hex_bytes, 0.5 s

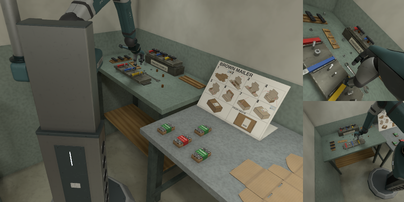R -64 587 1527, -3 99 10, 56 -6 83, 29, tips 15 16 125, 16 78 126, 7 44 74. Base. Camera 1536, 2 50 87, 100 -4 0

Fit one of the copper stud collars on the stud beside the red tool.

29E7737E87AE91FC37B31800800800800800800800800800800800800
